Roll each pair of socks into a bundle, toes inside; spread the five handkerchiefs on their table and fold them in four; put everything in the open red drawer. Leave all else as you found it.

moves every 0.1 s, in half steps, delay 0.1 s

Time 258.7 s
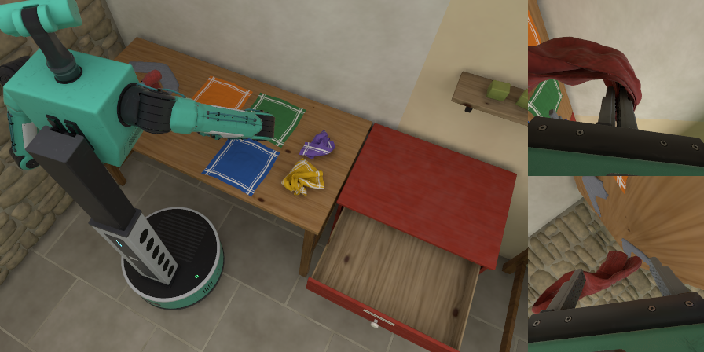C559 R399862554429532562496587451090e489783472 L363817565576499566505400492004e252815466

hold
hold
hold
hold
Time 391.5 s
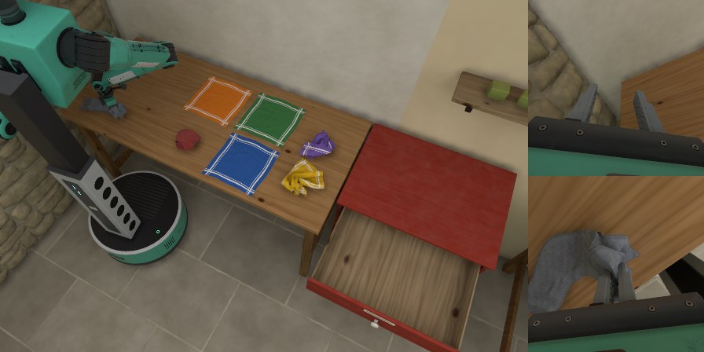C559 R297880578500600501550501413007e383790578 L261845637535512593570563465052e214812501

R513458525500494500500
R515460524500494500500
R515462526500494500500
R515464528500494500500
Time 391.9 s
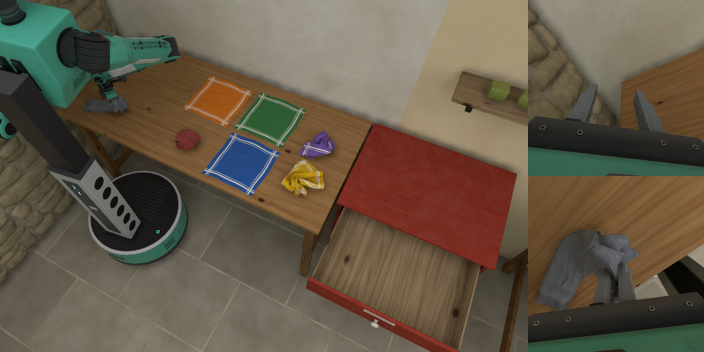C559 R299871583500600501553501415007e386784581 L261845637535512593569563465052e214812501

R514466531499496498500
R514470531499496498500
R516474535500494500500
R516478535500494500500
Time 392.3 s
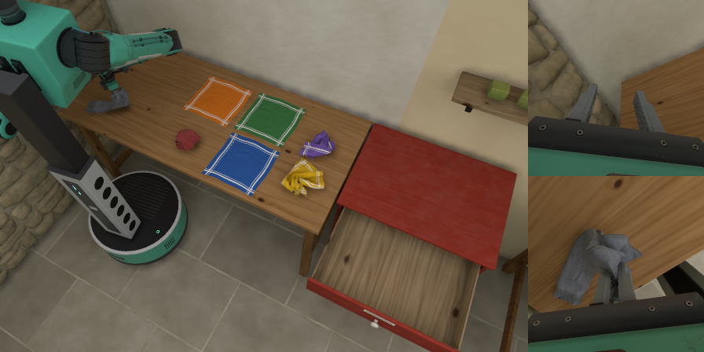C559 R302864590500600500556500417007e389777584 L261845637535512593569563465052e214812501

R516480539500492500500
R514480545500492500500
R511482553500492500500
R508484559500490500500
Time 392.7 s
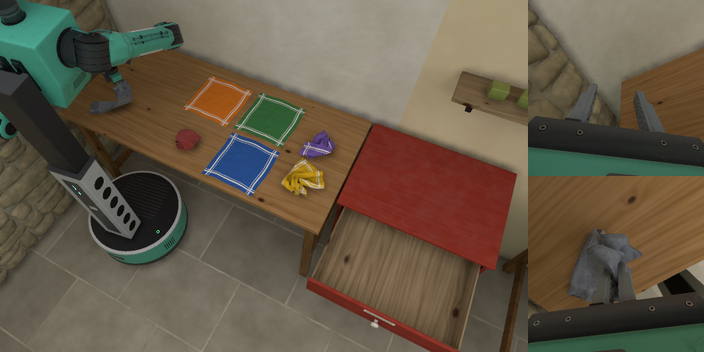C559 R306860600500600500561500421007e391771587 L261845637535512593569563465052e214812501

R503484563500490500500
R502486566500492500500
R500488565500492500500 L503500496500504500500
R499488564502490499500 L508500494500510500503
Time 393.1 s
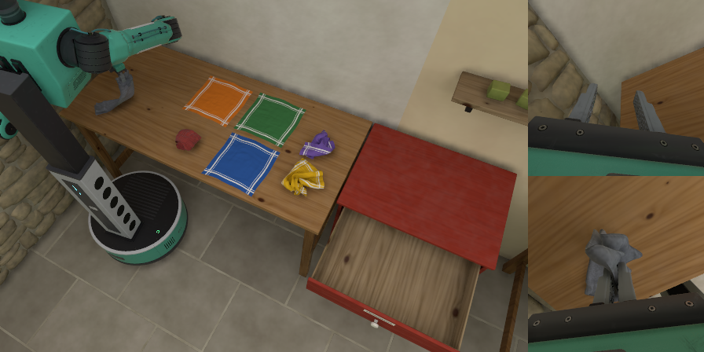C559 R307856614500600500566500425007e389766590 L261845637535512593569563465052e214812501

R496490558502490499500 L512500494501512502500
R492492554501490502500 L518502491501510502500
R493494548501492502500 L525502487500510500500
R493494544502494499500 L528502485500512500500
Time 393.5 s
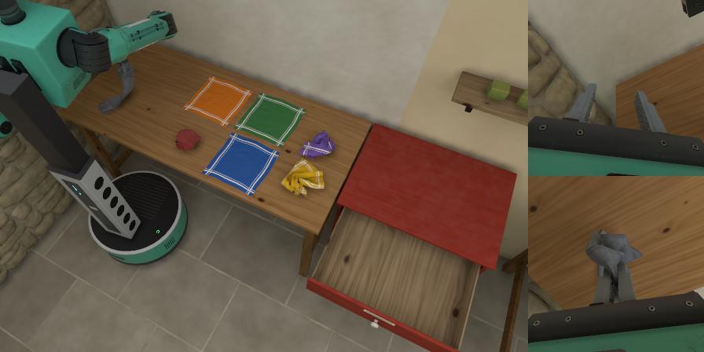C559 R306855626500600500571500430007e385764594 L262845637541512590567564461055e208812504

R490496541502494499500 L533502485500512500500
R487496540500492500500 L535504484501510502503
R486494539500492500500 L538504483501510502500
R484494535502494499500 L540506482500512500500
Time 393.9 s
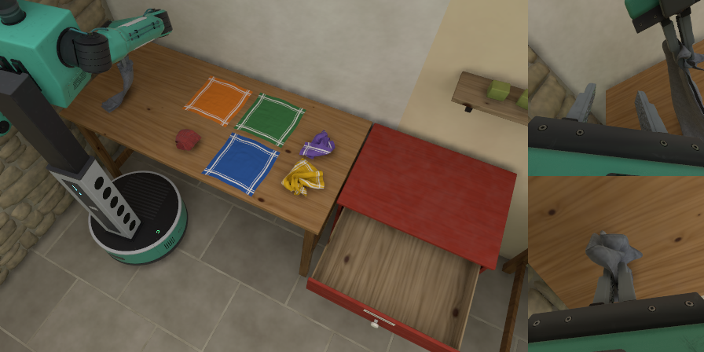C559 R303854637500600500575500434007e379763596 L270847634549513586563564455058e205813506

R483496533502494499500 L544506480500512500500
R483498529501494502500 L544506480501510502500
R490498516501496502500 L545506479499510503500
L544506480498510501503
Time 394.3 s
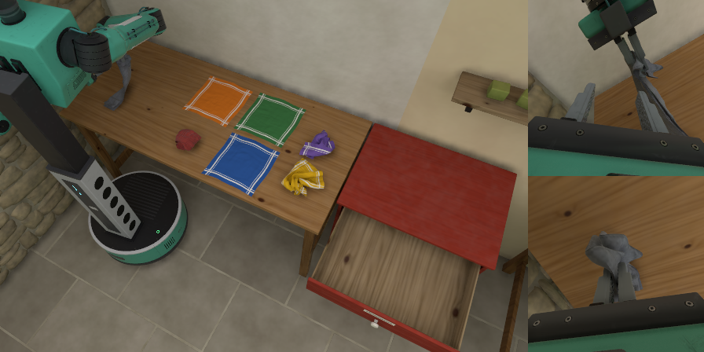C559 R300854645500600500578500438007e372763599 L279848630556513582558564450058e204813508

L527502486500508500500
hold
L501500497
hold
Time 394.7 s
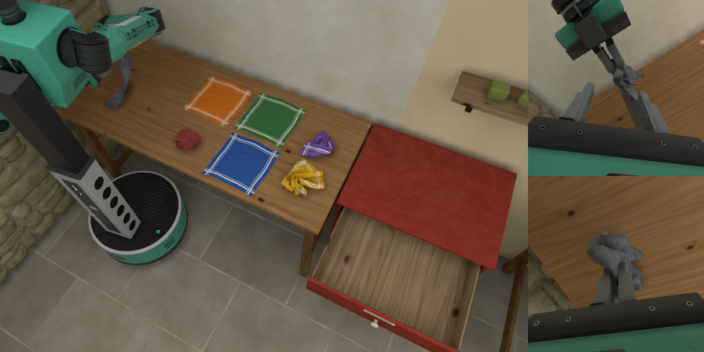C559 R299853646500600500579500438007e372763599 L285849627560513579555564447061e203814510

hold
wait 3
L503498496
hold
hold
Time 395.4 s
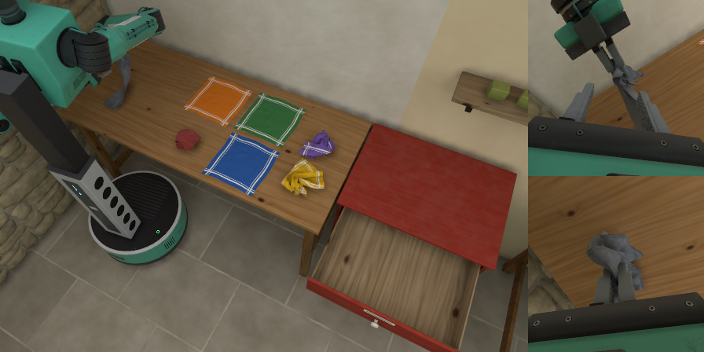C559 R299853646500600500579500438007e372763599 L285849627560513579555564447061e203814510

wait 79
L506508504
L513520512
L514520515
L515516517500500500497
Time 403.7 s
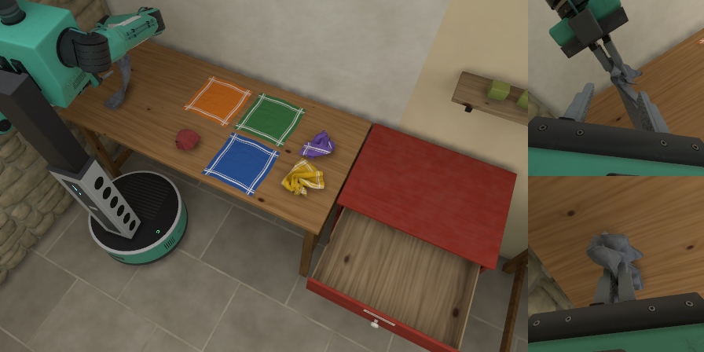C559 R299853646500600500579500438007e372763599 L286852629560513579555564447061e205815511

L518510518
L518506518
L519504520
L520504521
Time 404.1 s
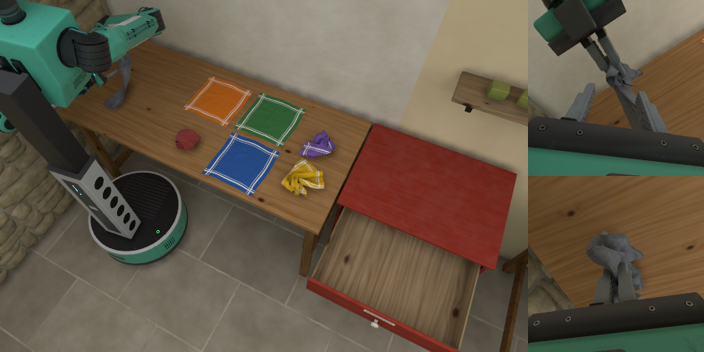C559 R299853646500600500579500438007e372763599 L290854633560513579555564447058e209818516

L519502524
L519500524
L512498514
hold
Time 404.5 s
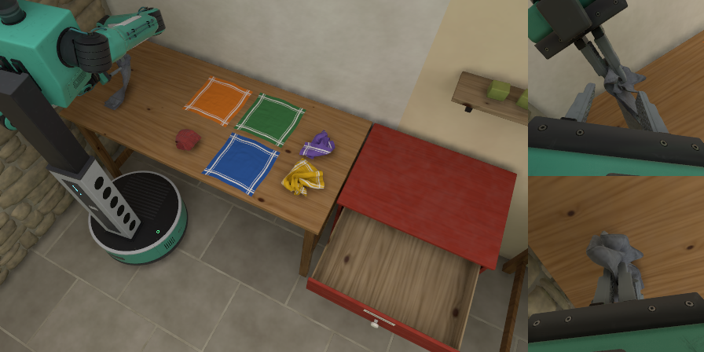C559 R299853646500600500579500438007e372763599 L294855639560513579555564447058e212820521

hold
L500498496
L501498497
hold
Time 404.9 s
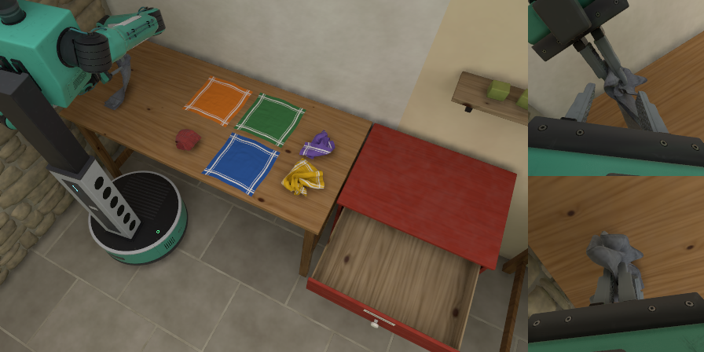C559 R299853646500600500579500438007e372763599 L294855639560513579555564447058e212821522

hold
hold
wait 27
L502506499
L503512501
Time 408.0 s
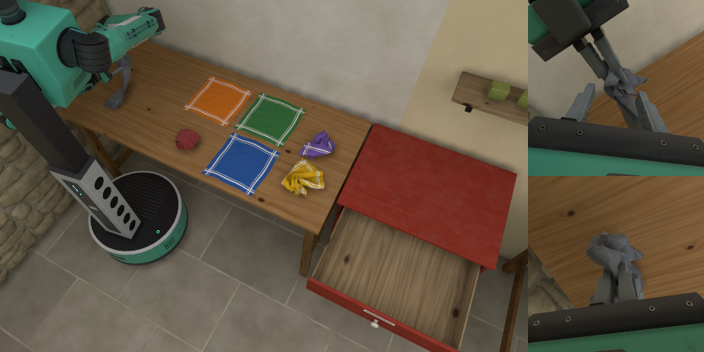C559 R299853646500600500579500438007e372763599 L295855639560513579555564447058e212821522

L505512504
L507508505500500500494
L507506505
L508504507500500500496
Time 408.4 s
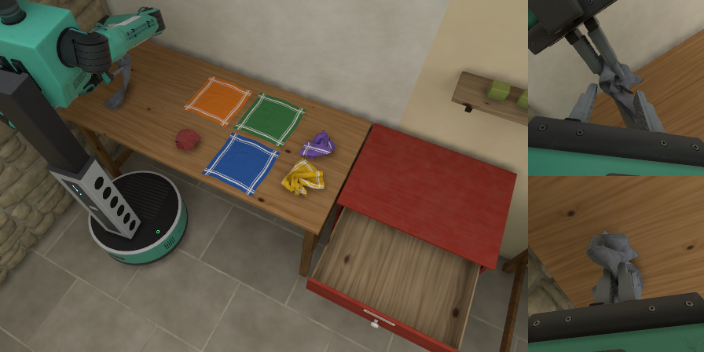C559 R299853646500600500579500438007e372763599 L296858641560514579555564447052e214821523

L509502509
L509500509
L507498505
hold
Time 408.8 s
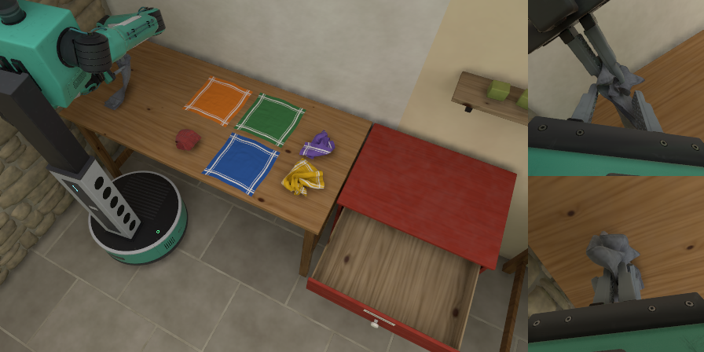C559 R299853646500600500579500438007e372763599 L297859643560514579555564447048e216822525

L501498497
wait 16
L501498497500500500491
hold
hold
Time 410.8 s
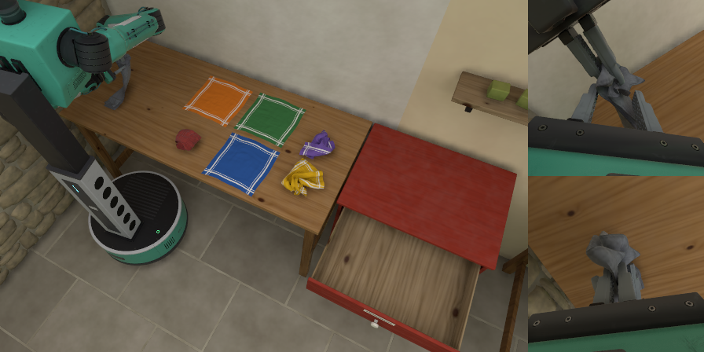C559 R299853646500600500579500438007e372763599 L298859643560514579555564447048e216822526

L501500497
R499498498 L501500497500500500490
hold
L502502495501500502489
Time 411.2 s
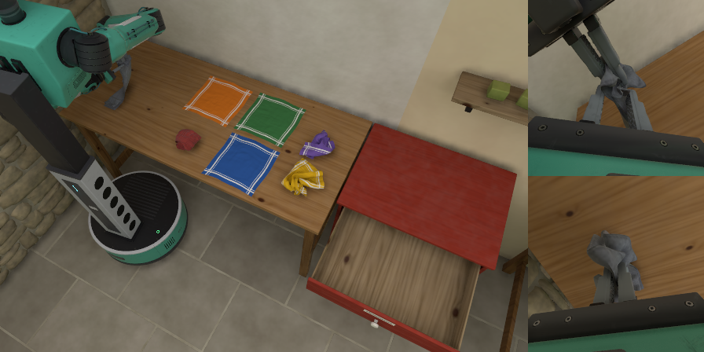C559 R300854645500600500579500438006e372763599 L297859643560514579556564447030e216822526

hold
R496492500501500502495 L505502493500500500488
hold
L507502492
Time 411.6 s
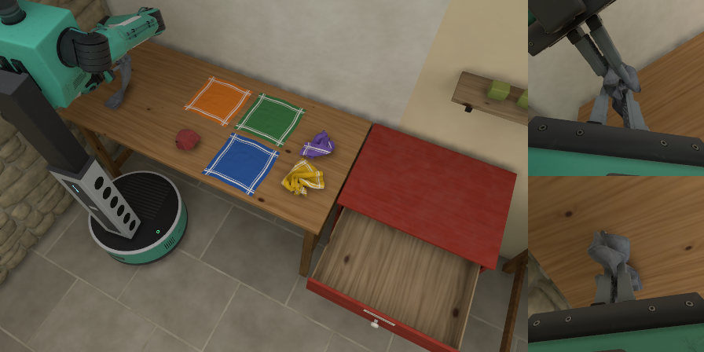C559 R300854645500600500579499438005e372763599 L297859644559513580556564448019e217822525

hold
L505504493
hold
L505502493
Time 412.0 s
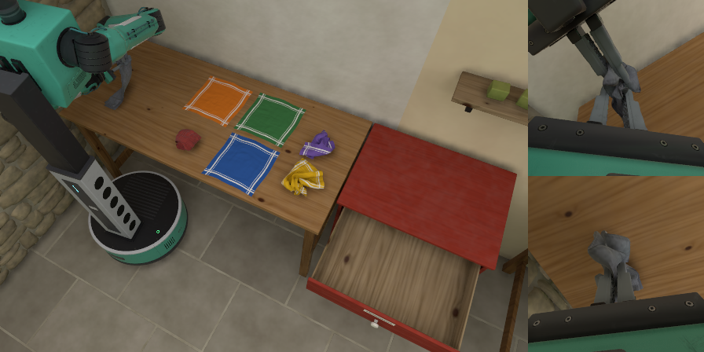C559 R300854645501600500579499438005e372763599 L297859644559513580557564448018e218822525

hold
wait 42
L505502493501504502482
hold
hold
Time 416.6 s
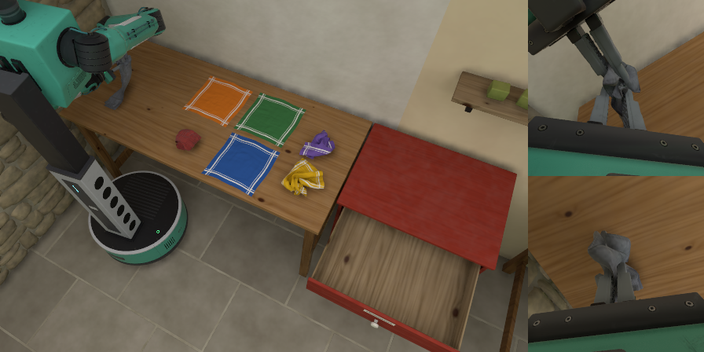C559 R300854645500600499579499438005e372763599 L297859644559513580557564448018e217822525

L509498491500502500500
hold
hold
hold
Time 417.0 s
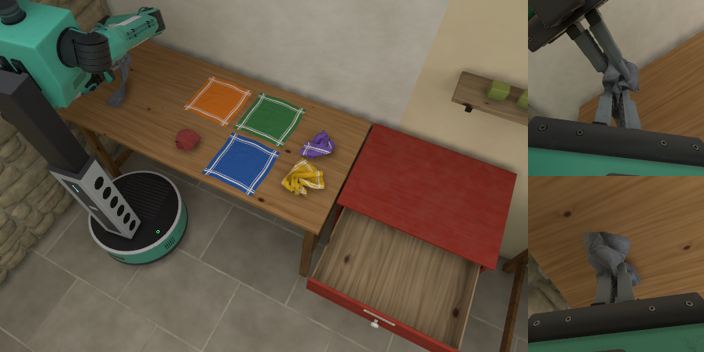C559 R300854645501600499579498438005e372763599 L296859644559513580556565448011e218822525

hold
hold
hold
hold
hold
hold
L510498493
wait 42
R496496500
R496494497
R500494496
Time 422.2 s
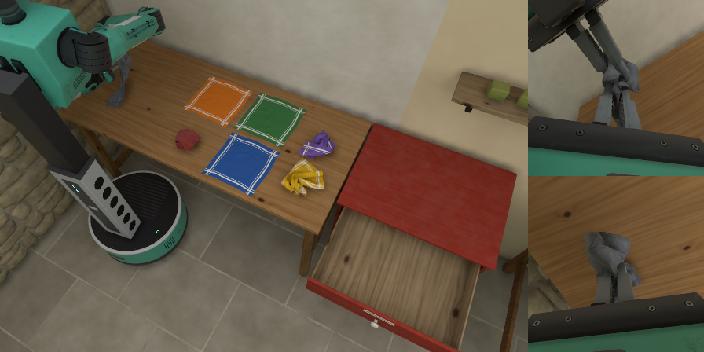C559 R301854645501600499579499438005e372763599 L296859644559513580556565448011e218822525

R502494495
R503496492
R506500490
hold
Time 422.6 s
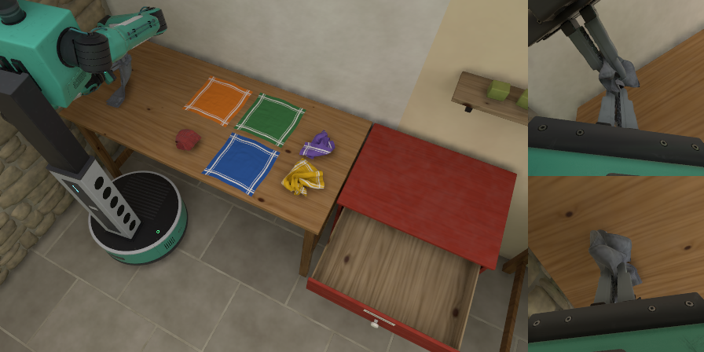C559 R301853645499600500579501438005e374762598 L298860643560513579555565447005e217822525

hold
hold
hold
hold
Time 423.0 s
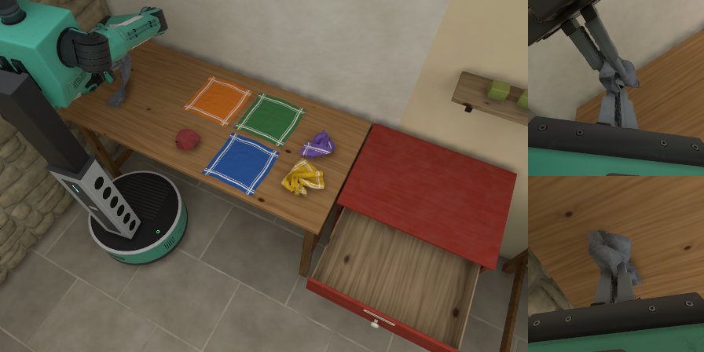C559 R301853644499600501579501438005e374762598 L298860642560513579555565447005e217822525

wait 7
R505500493499498498510
R507502492499500498511
R508502494
R506498495497500499503
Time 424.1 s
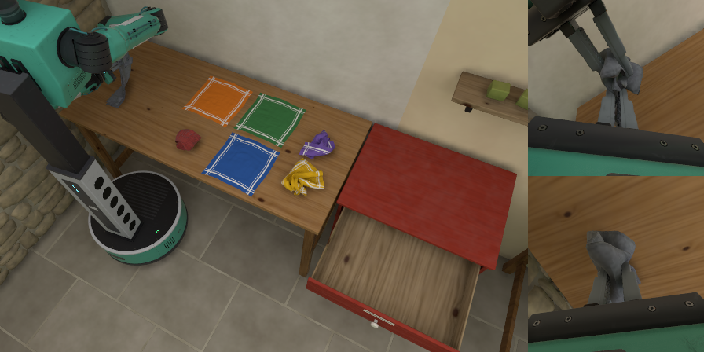C559 R302853644500600501579501438016e375762598 L297860643560513579555565447004e217822525

R507492496
R506486499500498500503
R507474501
R507464501500500500503
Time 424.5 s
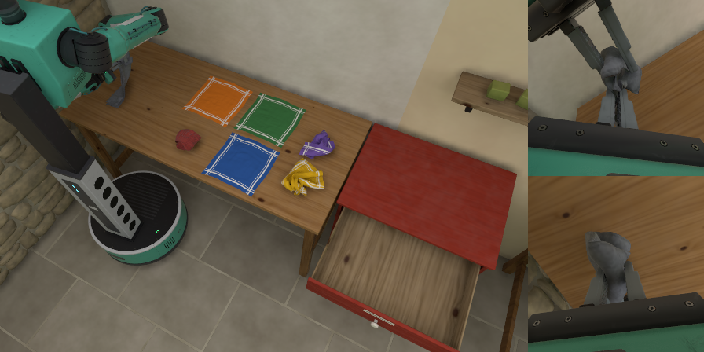C559 R303852644500600500579500438023e376761598 L298859643560513579555565447005e217822525

R507460501
R505462502500500500504
R507468501
R506476499500500500508
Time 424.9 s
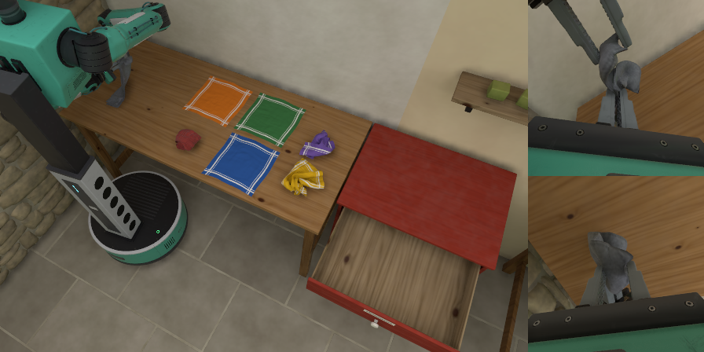C559 R304844645499600500579500438030e379757599 L297859643560513579556564447004e217822525

R503484496505502509500
R502492495507502519508
R506494490507502523500
R507494487509502522508
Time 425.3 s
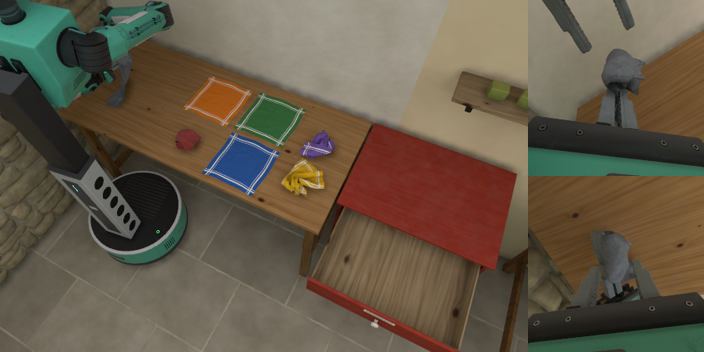C559 R305841645495600502578505438046e384756597 L297859643560513579556564447004e217822525

R506494486509502522500
R505494484507502523508
R508494480507502523500
R510494479509502522509
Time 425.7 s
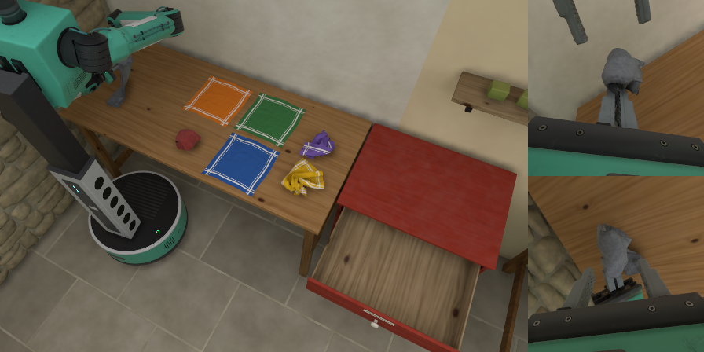C559 R306840642476597509574524438062e395759590 L298859643560513579555564447004e217822525

R511494477509502522500
R513494473509502522508
R514494470507502523500
R514494470506502521508
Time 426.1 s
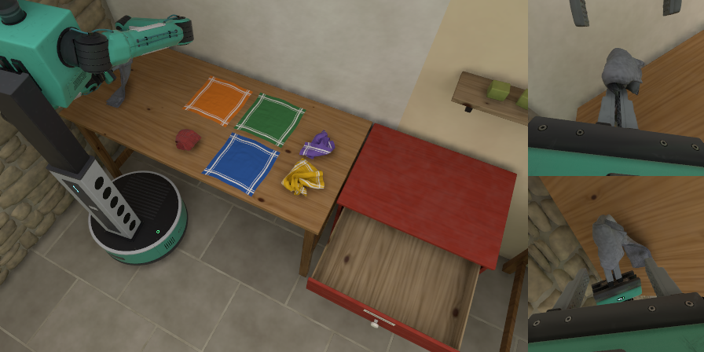C559 R309839638462591515569539439079e406763581 L298859643560513579555564447004e217822525

R515494468508502520500
R516494465509502522508
R517494462507502523500
R516494465506502521500
